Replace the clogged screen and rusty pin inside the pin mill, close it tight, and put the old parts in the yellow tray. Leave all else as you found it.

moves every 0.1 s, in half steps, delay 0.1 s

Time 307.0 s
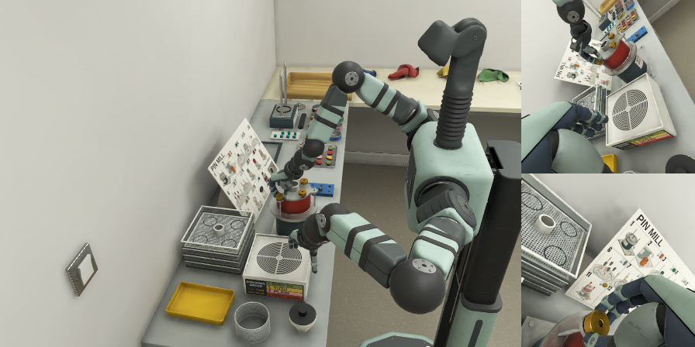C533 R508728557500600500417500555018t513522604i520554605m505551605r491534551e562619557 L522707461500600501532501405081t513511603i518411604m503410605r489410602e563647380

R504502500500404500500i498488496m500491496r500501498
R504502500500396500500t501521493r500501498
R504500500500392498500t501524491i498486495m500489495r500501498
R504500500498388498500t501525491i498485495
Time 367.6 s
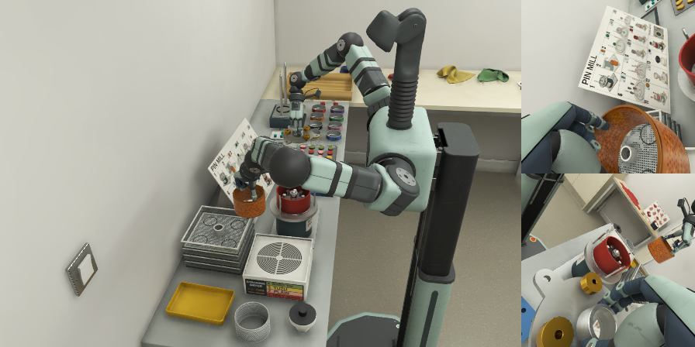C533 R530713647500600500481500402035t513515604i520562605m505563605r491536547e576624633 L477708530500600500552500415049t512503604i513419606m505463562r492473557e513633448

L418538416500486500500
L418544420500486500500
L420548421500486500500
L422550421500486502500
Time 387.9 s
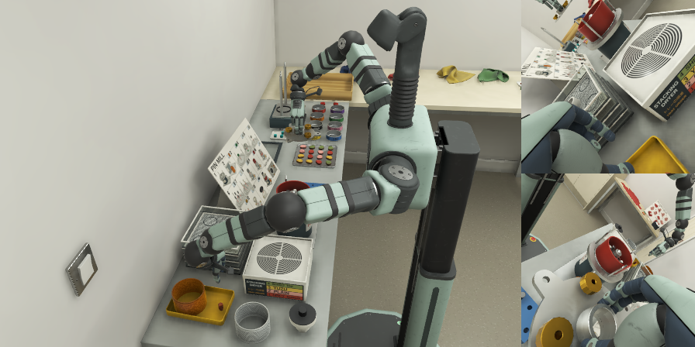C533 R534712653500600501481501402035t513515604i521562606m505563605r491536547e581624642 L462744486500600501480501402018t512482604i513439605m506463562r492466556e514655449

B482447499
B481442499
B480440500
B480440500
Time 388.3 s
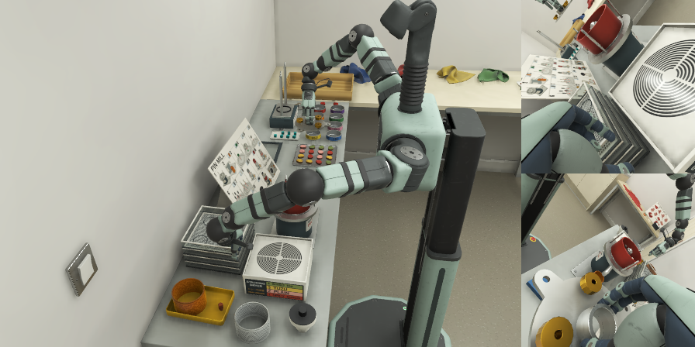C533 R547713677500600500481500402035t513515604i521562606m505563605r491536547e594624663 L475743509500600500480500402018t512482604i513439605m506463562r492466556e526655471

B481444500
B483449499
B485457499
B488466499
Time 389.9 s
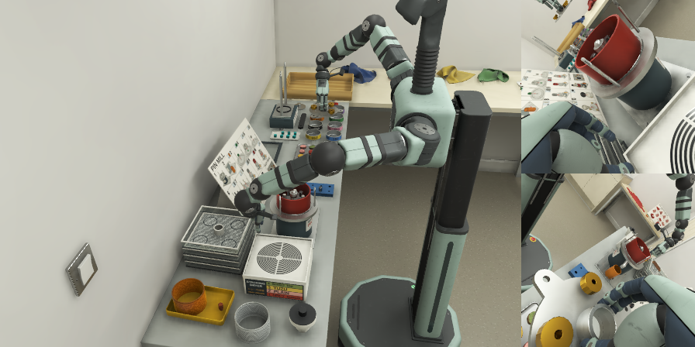C533 R562712701500600500481500402035t513515604i521562606m505563605r491536547e609624689 L490743537500600498480498402018t512482604i513439605m506463562r492466556e540654498

L502474560482500504500
L502466584476500504500
L503458606471500507500
L506456616469500507500
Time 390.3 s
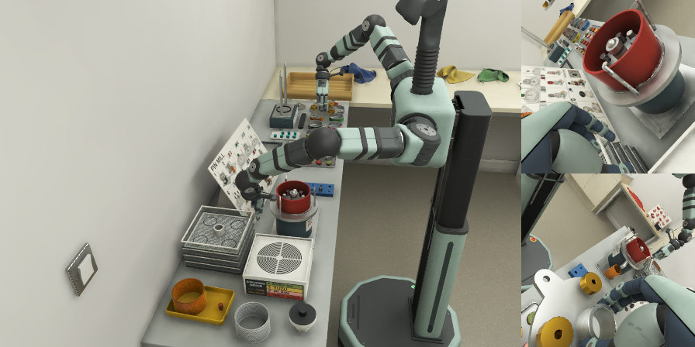C533 R562713702500600500481500402035t513515604i521562606m505563605r491536547e609624689 L489736555496598480480480404018t512482604i513439605m506463562r492466556e538646511

L516462619473500507500
L530470620479500506500
L548480614486500503500
L559488611492500503500e509498573
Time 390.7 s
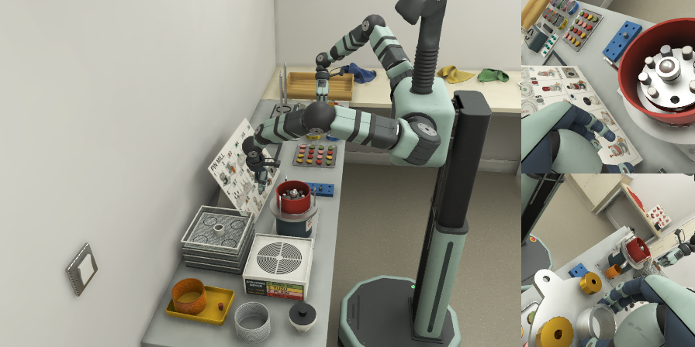C533 R562713702500600500481500402035t513515604i521562606m505563605r491536547e609624689 L494730577493594467481467408018t512482604i513439605m506463562r492466556e538639532

L567496606
L573500603
L574500601502500500500
L576504601504500500500
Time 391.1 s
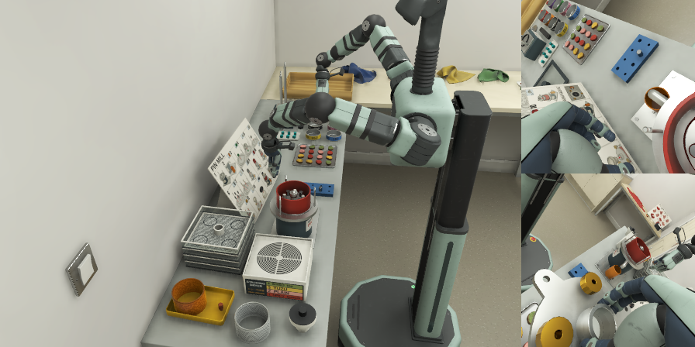C533 R562713702500600500481500402035t513515604i521562606m505563605r491536547e609624688 L508730600493594466481466408018t512482604i513439605m506463562r492466556e541639545

L584512592508500499500
L592520579516500496500
L601532562524500496500e490530503
L606542550527500493500e483544492
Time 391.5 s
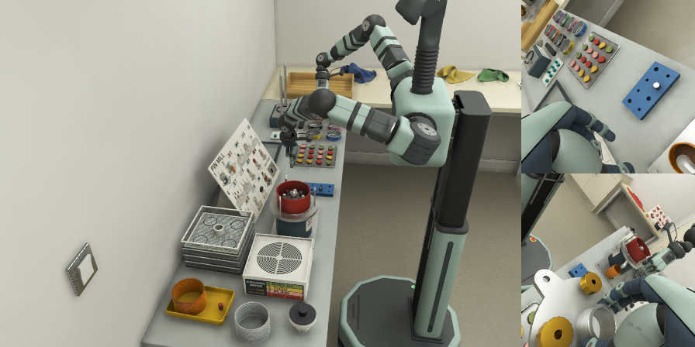C533 R562713702500600500480500402035t513515604i521562606m505563605r491536547e609624688 L527734619495597476481475405018t512482604i513439605m506463562r492466556e542642551

L600550538529500493500
L592558531529500493500
L573562523524500496500
L554564515516500498500
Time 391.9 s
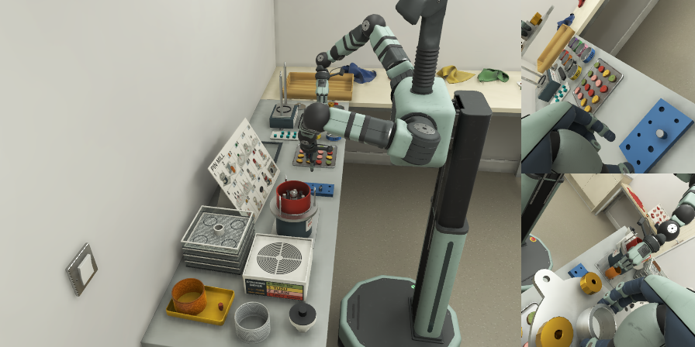C533 R562713702500600500481500402035t513515604i521562606m505563605r491536547e608624688 L546746627499600494480494402018t512482604i513439605m506463562r492466556e539654549

L533566509510500499500
L520566504508502499500
L510554499
L504538498502500500500
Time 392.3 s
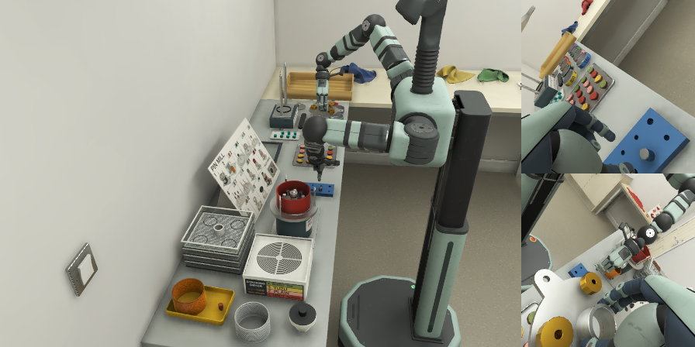C533 R562713702500600500481500402035t513515604i521562606m505563605r491536547e608624688 L551760629500600500480500402018t512482604i513439605m506463562r492466556e539665551

L502518498
L502506498
hold
hold
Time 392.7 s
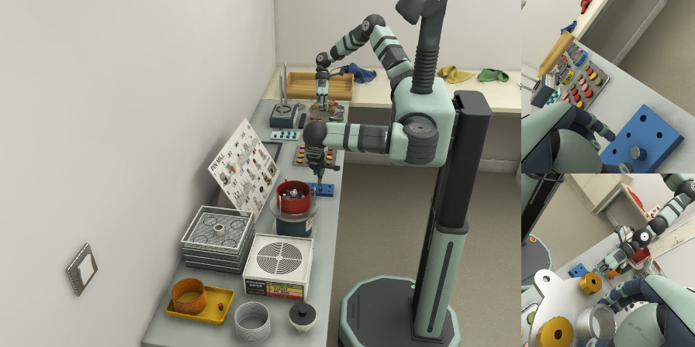C533 R562713702500600500481500402035t513515604i521562606m505563605r491536547e608624688 L551762629500600500480500402018t512482604i513439605m506463562r492466556e539667552

hold
hold
L502496496
L500496496
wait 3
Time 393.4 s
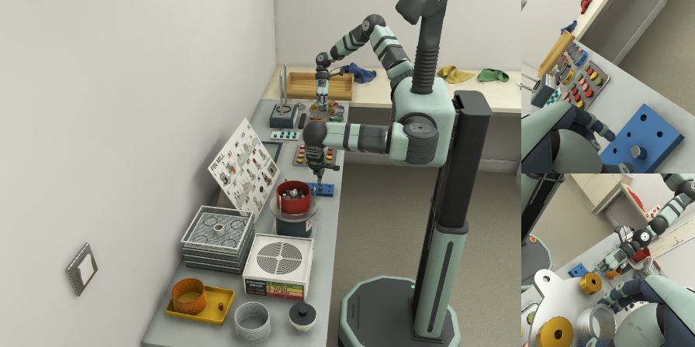C533 R562713702500600500481500402035t513515604i521562606m505563605r491536547e608624688 L550762629500600500480500402018t512482604i513439605m506463562r492466556e539667552

L504512502t501497500i500503500
L507526505
L506532503t501492499i501508499m500500498r500500498e507536509
L502530502t500499500i500502500m499500500r500501500
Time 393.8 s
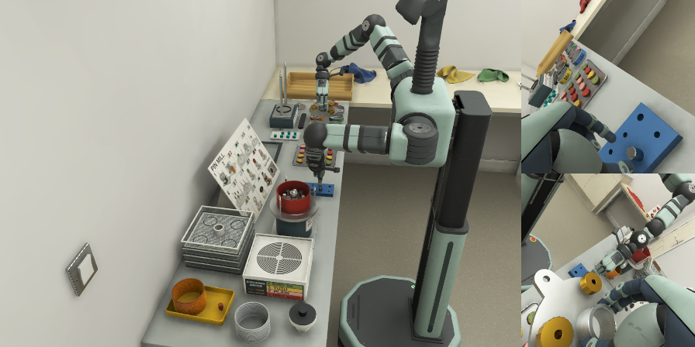C533 R562713702500600500481500402035t513515604i521562606m505563605r491536547e608624688 L551768630500600500480500402010t513477604i513445605m506463561r492466555e540671553

Rt504531490i497484495 L502530498t500496499i500504499r500500499
L504526498t499502500i499498500m500500501r500500501
L502514498
hold
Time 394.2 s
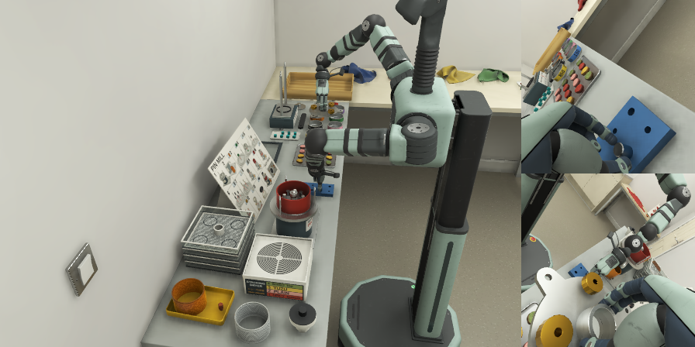C533 R562713702500600500481500402035t514515604i519562605m505563605r491536547e608624688 L551772630500600500480500402011t513477604i513444605m505463562r492466555e541675554

Lt500501501
hold
Lt500499500
Lt500495500i500504500
Lt500494500
Rt501531490i499485496
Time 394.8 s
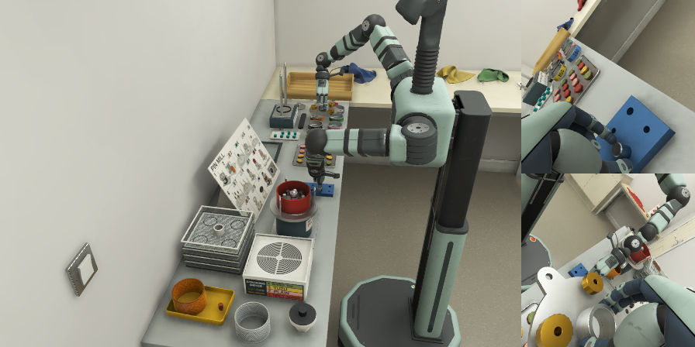C533 R562713702500600500481500402035t514515604i519562605m505563605r491536547e608624688 L551772630500600500480500402008t513475605i513446605m505463562r492466556e541675554

Lt500495500i500504500
Lt500495500
Lt500499500i500501500
Lt501494498i501505498m500500499r500500499
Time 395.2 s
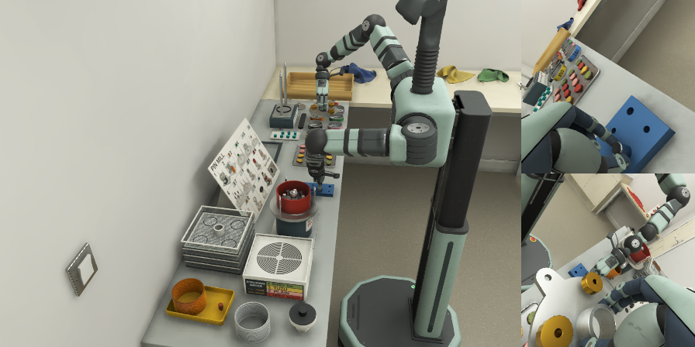C533 R562713702500600500481500402035t513515604i520562605m505563605r491536547e608624688 L551772630500600500480500402004t512472605i513447605m505463562r492466556e541675554

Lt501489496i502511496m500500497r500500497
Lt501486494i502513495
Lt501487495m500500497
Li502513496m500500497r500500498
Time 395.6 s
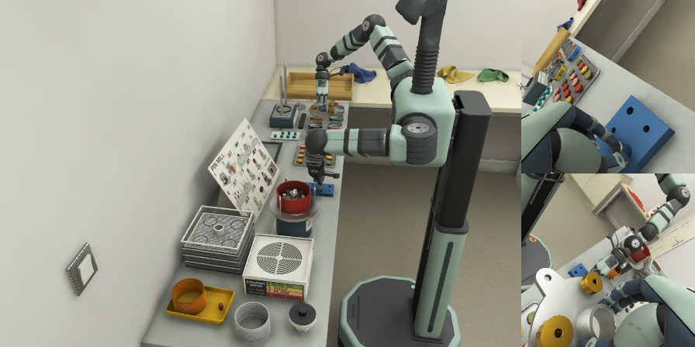C533 R562713702500600500481500402035t513515604i520562605m505563605r491536547e608624688 L551772630500600500480500402002t513470604i513449605m506463559r492466553e541675554

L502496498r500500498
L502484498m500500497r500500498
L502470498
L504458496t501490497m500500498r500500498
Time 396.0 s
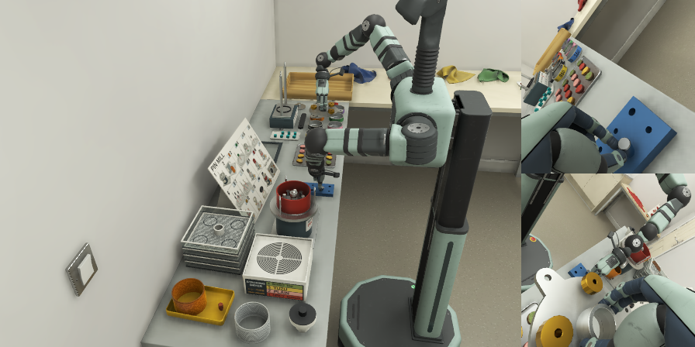C533 R562713702500600500481500402035t513515604i520562605m505563605r491536547e608624688 L551769630500600500480500402000t513464602i514456603m506463556r492466551e541673554

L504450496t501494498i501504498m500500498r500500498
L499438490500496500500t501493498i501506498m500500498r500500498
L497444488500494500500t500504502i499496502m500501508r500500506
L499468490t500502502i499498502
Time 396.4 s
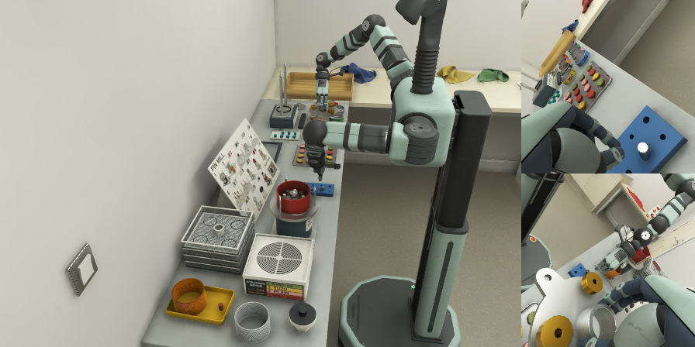C533 R562713702500600500481500402035t513515604i520562605m505563605r491536547e608624688 L550757629500600500483500402000t513465603i514453604m506464558r492467552e539664551

Rt501531490 L502490496t500500502i500500502
Lt500498501i500503501
L502498498t500500501i500502500
L508504497503500508500t500507500i500496499
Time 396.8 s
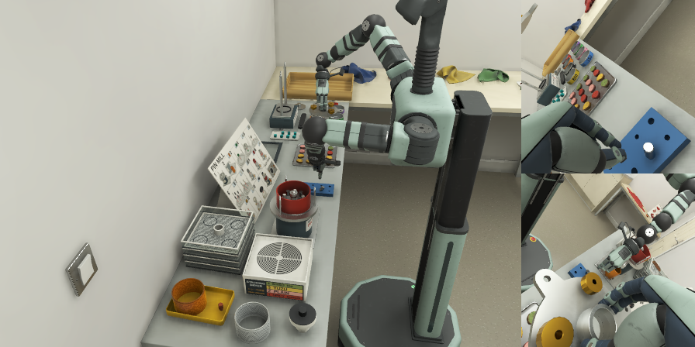C533 R562713702500600500481500402035t512515604i520562605m505563605r491536547e609624688 L550757629500600500483500402000t513465605i514454606m506464563r492466555e539663551

L516512496504502520500t500510499i499492499
L526524497508504535500t500512500i499488500
L532532499509504547500t500510500i499490500
L532532499509502545500
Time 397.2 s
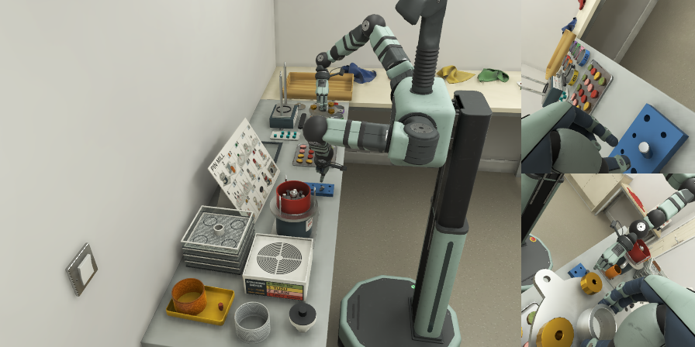C533 R562713702500600500481500402035t512515604i520562605m505563605r491536547e609624688 L554761629477597504481500402011t513477605i513444605m506464563r492466555e541664555

L526524499508502537500
L514514497506502523500
L506506495
hold
